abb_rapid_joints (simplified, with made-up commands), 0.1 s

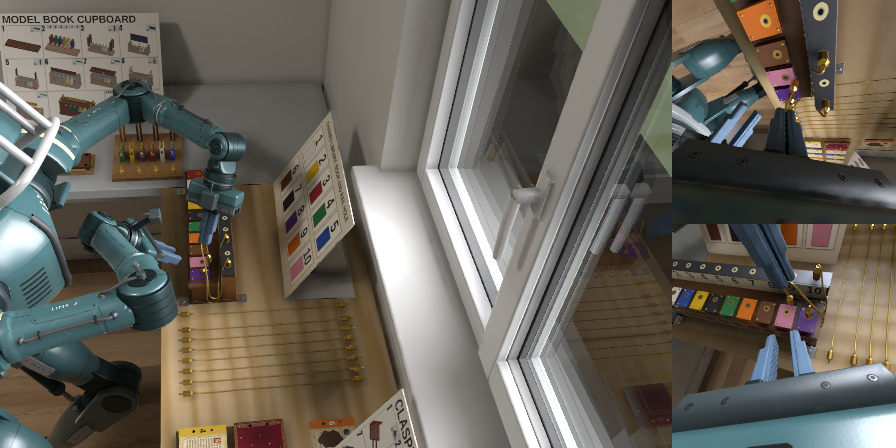R joints 98 -15 -105 112 -135 77 -76, 312 196 123, 58 41 -71, 57 -82 -1, 17. L joints 73 66 -69 110 113 -88 -65, 381 228 150, -19 -44 -88, 94 -33 -4, 1. Torso joints 295. Base. Camera 576 -943 1349, 5 72 -69, 100 1 8
T_ROB_R: MoveAbsJ [97.9,-14.8,-104.8,112.1,-135.3,77.4,-75.5], v10, fine, tool0;
T_ROB_R: g_MoveTo 17.2;
T_ROB_L: MoveAbsJ [73.2,66.4,-69.2,110.1,112.7,-87.6,-65.2], v10, fine, tool0;
T_ROB_L: g_MoveTo 1.5;
Set_torso [294.9];
Set_base [0.0,0.0,0.0];

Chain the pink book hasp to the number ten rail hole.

T_ROB_R: MoveAbsJ [98.9,-13.2,-103.8,110.2,-134.0,73.9,-79.7], v100, fine, tool0;
T_ROB_L: MoveAbsJ [71.2,66.1,-67.4,103.0,123.2,-90.8,-78.7], v300, fine, tool0;
T_ROB_L: g_MoveTo 0.1;
Set_base [0.0,-0.1,0.0];
